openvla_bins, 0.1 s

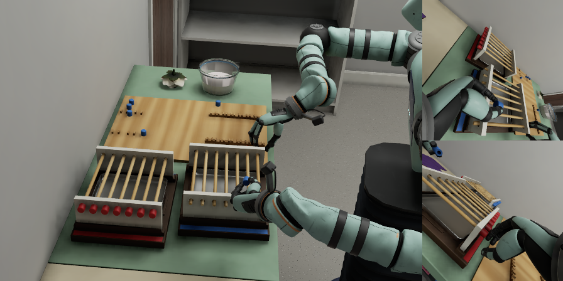R 133 15 1466, -27 89 37, -96 -22 -17, 14, tips 13 26 105, 20 53 105, 6 53 105. L 77 93 1218, 9 -43 90, 82 -48 -32, 4, tips 13 -28 104, 13 -51 105, 6 -38 53. Base. Camera 890, 4 -84 -54

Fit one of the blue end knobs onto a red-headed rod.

128 128 128 128 128 128 45 128 128 128 128 128 128 128 128 128 134 142 127 134 127 123 0 128 128 128 128 128 128 128 128 128 128 128 128
